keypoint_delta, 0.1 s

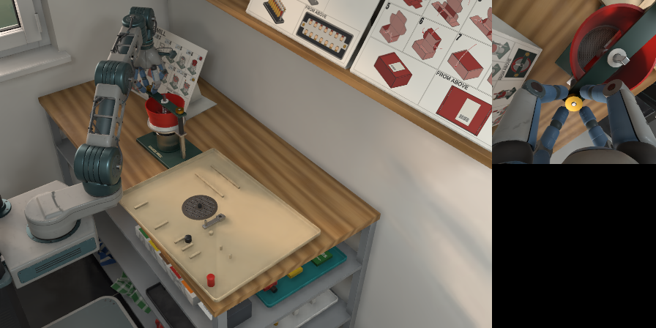R -340 1034 1727, 0 100 0, -80 0 -60, 33, tips 0 -26 157, 27 0 157, 0 26 158, -26 0 158. Base. Camera 1263, 0 63 78, 100 -1 0

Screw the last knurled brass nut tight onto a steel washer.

R500500500497500497504500503t500501500i499500500m500500500r500500500
